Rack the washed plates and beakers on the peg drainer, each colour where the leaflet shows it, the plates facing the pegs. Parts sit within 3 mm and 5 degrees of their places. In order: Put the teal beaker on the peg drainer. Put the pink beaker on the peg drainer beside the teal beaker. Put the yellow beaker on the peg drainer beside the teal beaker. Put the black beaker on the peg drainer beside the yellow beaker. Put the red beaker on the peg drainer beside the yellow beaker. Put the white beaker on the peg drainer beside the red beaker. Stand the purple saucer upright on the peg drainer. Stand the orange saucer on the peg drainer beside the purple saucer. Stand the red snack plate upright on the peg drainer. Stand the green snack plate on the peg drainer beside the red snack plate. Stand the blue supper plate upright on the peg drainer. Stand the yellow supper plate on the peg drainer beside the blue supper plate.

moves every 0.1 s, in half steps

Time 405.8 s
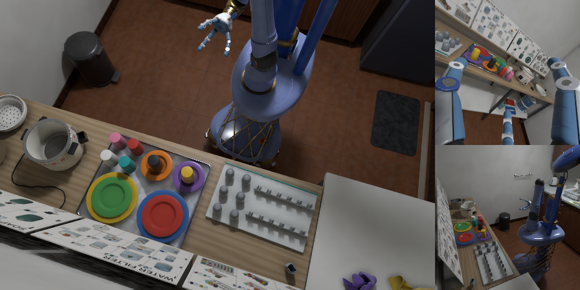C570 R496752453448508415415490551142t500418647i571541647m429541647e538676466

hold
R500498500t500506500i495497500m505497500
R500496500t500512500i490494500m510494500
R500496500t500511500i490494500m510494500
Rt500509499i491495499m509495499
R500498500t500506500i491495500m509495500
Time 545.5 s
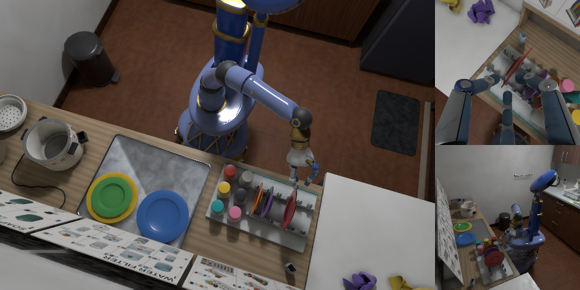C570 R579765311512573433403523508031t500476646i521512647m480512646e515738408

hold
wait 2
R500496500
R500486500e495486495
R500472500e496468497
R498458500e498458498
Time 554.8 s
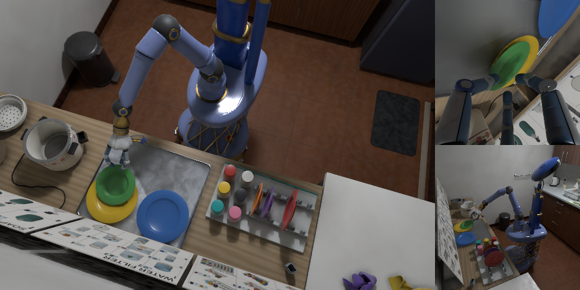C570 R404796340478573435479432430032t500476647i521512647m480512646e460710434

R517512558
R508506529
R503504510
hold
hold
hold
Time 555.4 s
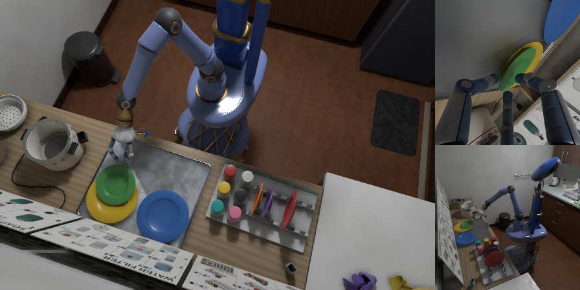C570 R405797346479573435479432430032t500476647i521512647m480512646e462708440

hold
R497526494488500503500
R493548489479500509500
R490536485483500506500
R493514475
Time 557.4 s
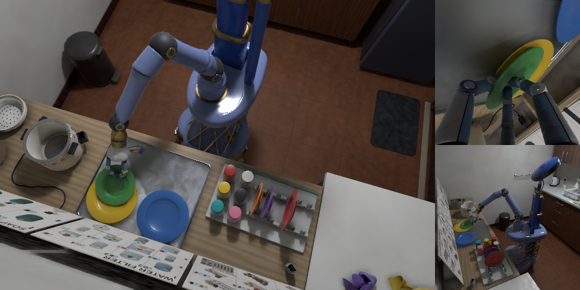C570 R400807331481580442477440424012t500480647i509505647m490506647e458714420

Ri495497500
Rm505497500
Rt500502499i498499498m502499498
Rt500513495i485491489m515492490
R500494500t500525486i471484474m528484475
R500488500t500532479i463479460m536480461
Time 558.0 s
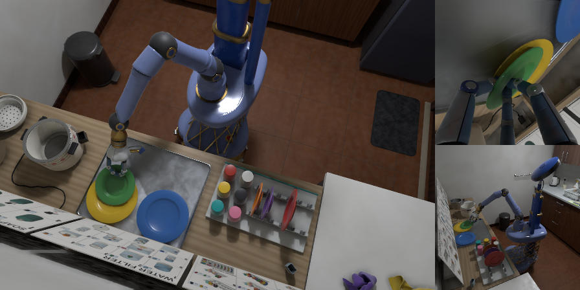C570 R400806331481579442477439424001t500486645i505502646m494503645e458714420

R500478502t500528480m535480462
R502462502502502498500t500528480m535481463
R508446501503506496500t500527481i464481462m535481464
R516434498503510492500i466481463m533483466
R534428496504512487500
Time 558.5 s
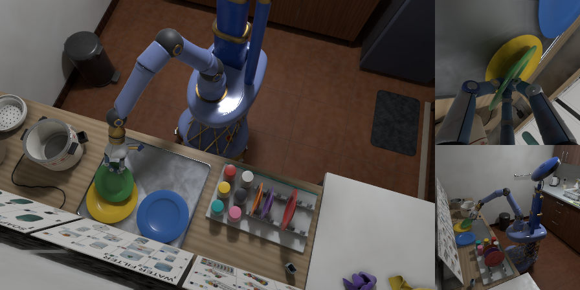C570 R401797331482580444473441424000t500488644i503501645m496501643e464711421

R554424495504514483500m533482466
R574426493504518481500
R586430493503520479500
R596438492505518479500
R600444492506518481500
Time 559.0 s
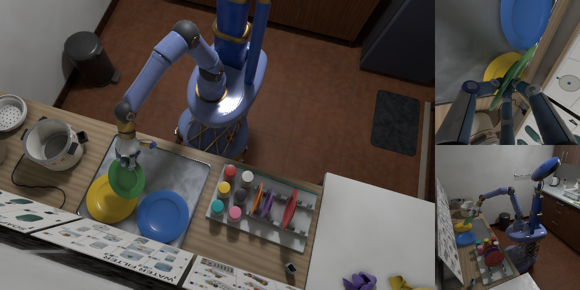C570 R422777330488585449451450428000t500488644i503501645m497501643e479704424

R599448490506518481500
R602450491503518479500
R604454491503518479500
R605456489503520479500
R605458489505518479500
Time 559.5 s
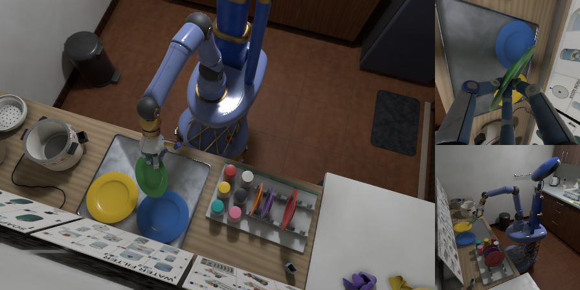C570 R449764328494589454431463438000t500488644i503501645m497501643e489702429

R607460489505518479500
R607460489503518479500
R607464489503518479500
R605466489503518479500
R607466489505518479500
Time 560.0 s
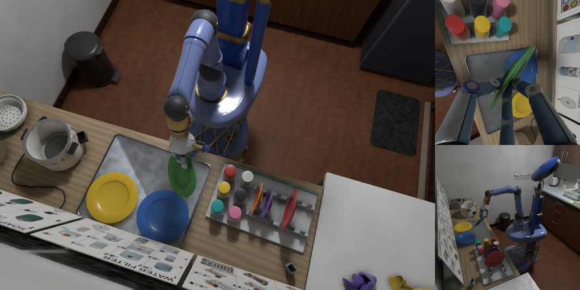C570 R478754325504591458416480450000t500488644i503501645m497501644e494701431

R607468489505518479500
R607470489504518481500
R607472487504518481500
R607472487503518479500
R607474487503518479500
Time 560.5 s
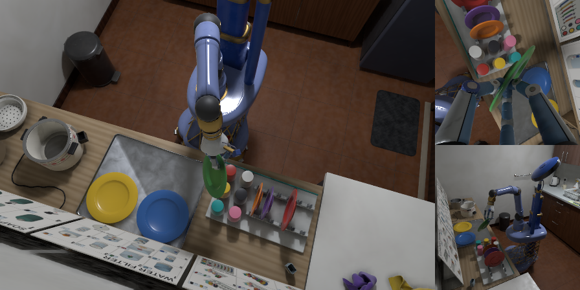C570 R505747322512591460407496463000t500488644i503501645m497501644e497701427

R607476487503518479500
R607480485503520479500
R609482482503520479500
R611484482501518480500
R608490480501518480500
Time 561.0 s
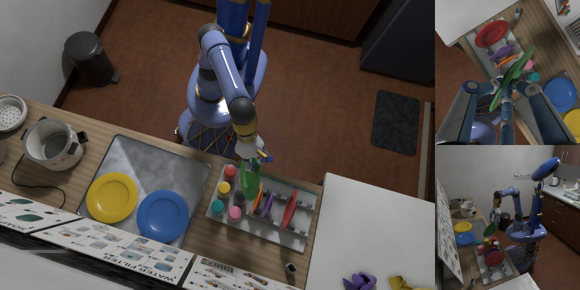C570 R538741318523589461403517482000t500488644i503501645m497501644e500704418

R606498477503518479500
R603508473503518479500
R591526467501520480500
R570546461501520480500
R539568455503518479500
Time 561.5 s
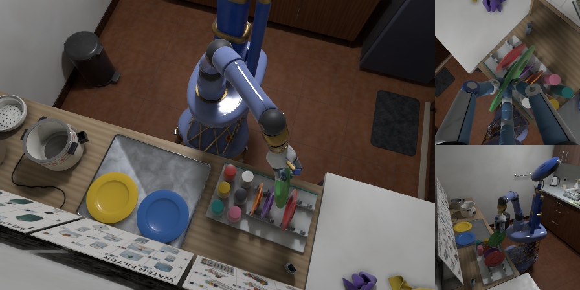C570 R563746310531586459406535501000t500488644i503501645m497501644e507709406

R510586452503518479500
R491588457502518482500
R485578464500516484500
R485556474501510488500
R488530485499506494500
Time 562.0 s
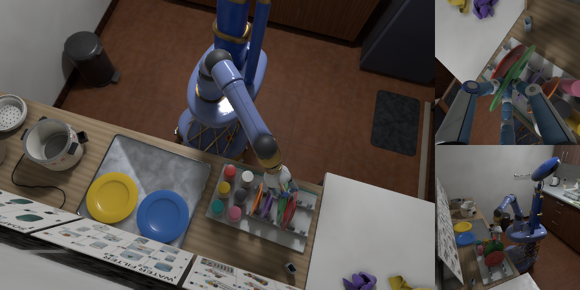C570 R564766300538582457413548514000t500488644i503501645m497501644e506713400

R493512495
hold
R498500500500500498500
hold
R498498500500500500500
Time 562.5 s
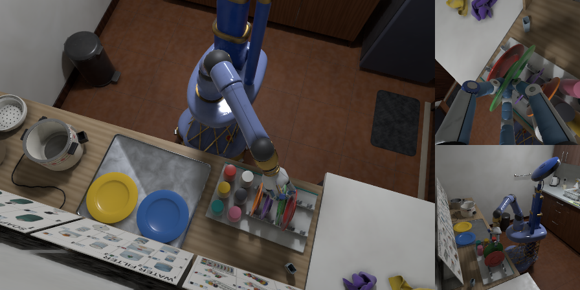C570 R563768299539581456415550516000t500488644i503501645m497501644e505713400

hold
hold
R500502498500502500500
R500504498500504502500
R498508496500508502500
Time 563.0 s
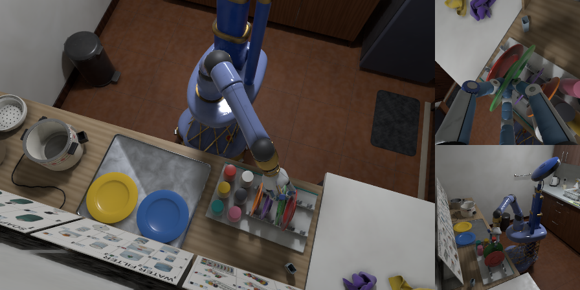C570 R563769298538581456414549517000t500488644i503501645m497501644e506713400

R495510495500510502500
R498508496500510502500
R500508498500506502500
R498520498500504502500
R500532500
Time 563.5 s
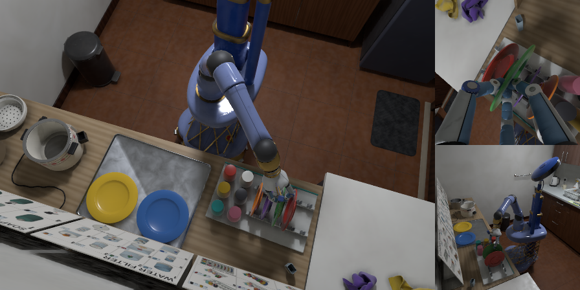C570 R562773297533582454415547523000t500488644i503501645m497501644e507713399

R500522502
hold
hold
hold
hold
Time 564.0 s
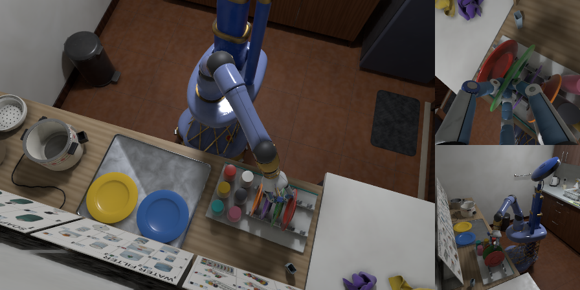C570 R562776297533582454415547523000t500488644i503501645m497501644e507713399

R498510502500500496500
R494522503497500492500i465481461
R492524503497500492500
R492520503497500494500
R496512502
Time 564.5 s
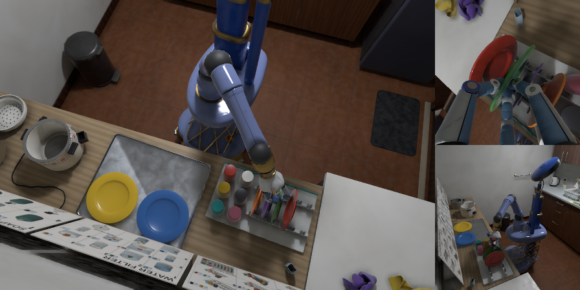C570 R561780298537580453417552523000t500488644i503501645m497501644e505713400

Ri465481462
hold
hold
hold
R504502498502500504500
R507502495503500506500i464481461
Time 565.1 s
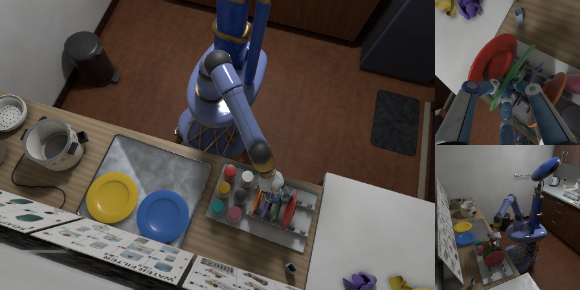C570 R561780298537580453417551523000t500488644i504501646m496501644e505713400

R511504493503500508500
R509504495503500508500t500520487i472484473m526485476
Rt500507496i489494492m510494493
R501504496t500499500i500501500m500501500
Ri500501500m499501500
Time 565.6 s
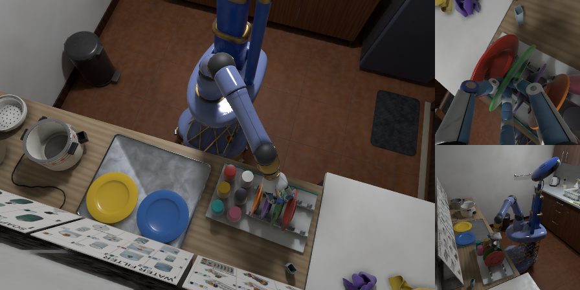C570 R564781297533583454415547523001t500486644i507502647m496502644e508714398

Rt500499500i499501499m499501500
Rt500499499i499501498m499501499
Rt500498499
hold
Rt500497500i501501499m498502500
R498498502t500490502i511507500m488507501
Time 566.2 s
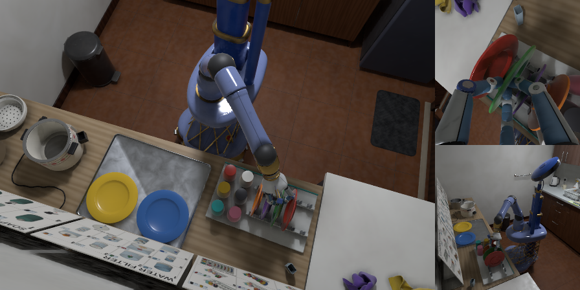C570 R563781297533583454415547524006t500483643i508503646m493503644e508714398

Rt500490503i513508501m487508502
R496498502t500493502i511508501
R496498500t500499502m494504502
R498492502t500502501
R501484506
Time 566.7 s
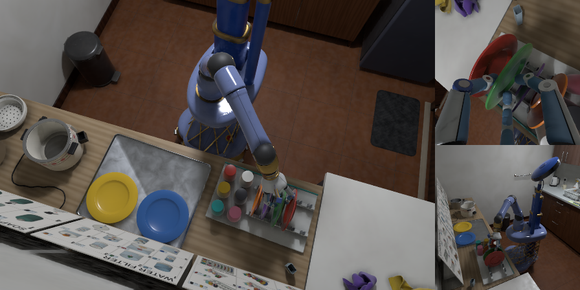C570 R563780297533583454415547524032t500475647i520512646m480511646e508714399

R503466510
R503452512
R504442514
R503440512
R503452508
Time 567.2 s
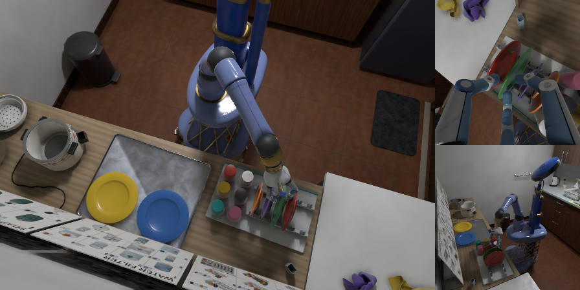C570 R564768300533582454415547524031t500476647i520512646m480512647e508711403

R502472504
hold
R500496502
hold
R500500500
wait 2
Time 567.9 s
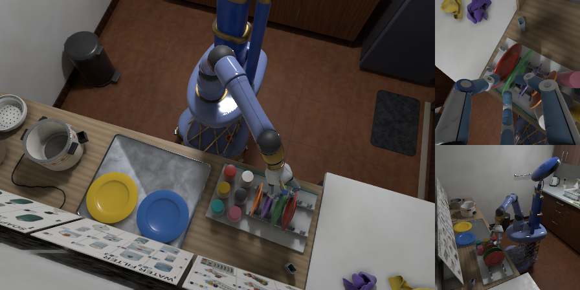C570 R564764301533583454415547524031t500476647i520512646m480512647e508711403

hold
B500501500
B498505500
B495512500
B492518500
B489523500
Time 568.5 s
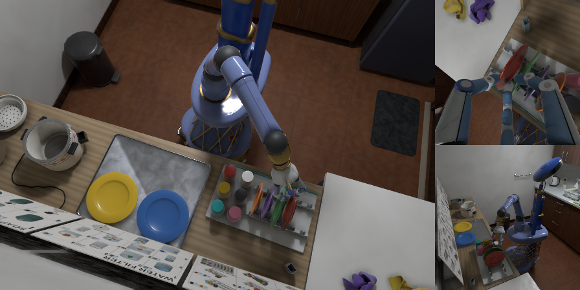C570 R570764301533583454415547524031t500476647i520512646m480512647e513711403

B487528500
B486532500
B484536500
B483538500
B483538500
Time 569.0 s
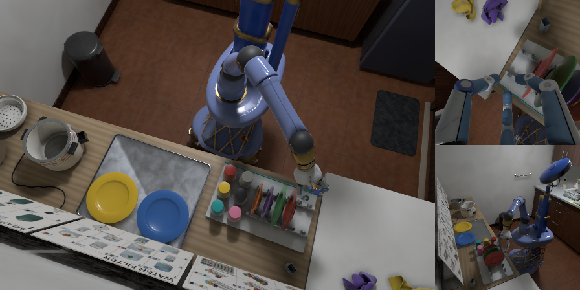C570 R591764301533583454415547523031t500476647i520512646m480512647e532711403

B483538500
B483537500
B484535500
B486532500
B488528500
